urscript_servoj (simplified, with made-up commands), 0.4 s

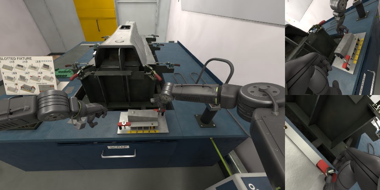R joints 94 28 -113 85 70 -54 61, 599 -107 820, -18 -4 -98, 98 11 -18, 17, tips 14 19 91, 14 60 92, 6 36 62, -8 34 55, -18 33 50. L joints 110 71 -111 136 69 -55 42, 425 186 937, 0 0 -100, -86 51 0, 16, tips 14 -19 91, 14 -60 91, 5 -37 63, -8 -34 55, -18 -33 50. Torso joints 649. Base. Head 0 40. Camera 139 1 1328, 76 0 -65, 0 -100 0
right: servoj([1.6344, 0.4887, -1.9777, 1.4763, 1.2249, -0.9396, 1.0587])
right: rq_move(202)
right: set_thumb([0.014, 0.019, 0.091])
right: set_index([0.014, 0.060, 0.092])
right: set_middle([0.006, 0.036, 0.062])
right: set_ring([-0.008, 0.034, 0.055])
right: set_little([-0.018, 0.033, 0.050])
left: servoj([1.9201, 1.2449, -1.9300, 2.3802, 1.2080, -0.9537, 0.7361])
left: rq_move(203)
left: set_thumb([0.014, -0.019, 0.091])
left: set_index([0.014, -0.060, 0.091])
left: set_middle([0.005, -0.037, 0.063])
left: set_ring([-0.008, -0.034, 0.055])
left: set_little([-0.018, -0.033, 0.050])
set_torso([0.649])
set_base([0.000, 0.000, 0.0000])
set_head([0.0007, 0.6996])

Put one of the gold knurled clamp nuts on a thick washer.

right: servoj([1.7946, 0.6387, -1.9482, 1.7195, 1.2800, -1.0148, 1.0133])
right: rq_move(186)
right: set_thumb([0.013, 0.015, 0.091])
right: set_index([0.013, 0.064, 0.092])
right: set_middle([0.006, 0.037, 0.061])
left: servoj([1.9198, 1.2369, -1.9299, 2.3838, 1.1965, -0.9666, 0.7557])
left: rq_move(184)
left: set_thumb([0.014, -0.015, 0.091])
left: set_index([0.014, -0.064, 0.091])
left: set_little([-0.017, -0.033, 0.050])
set_head([0.0026, 0.6991])
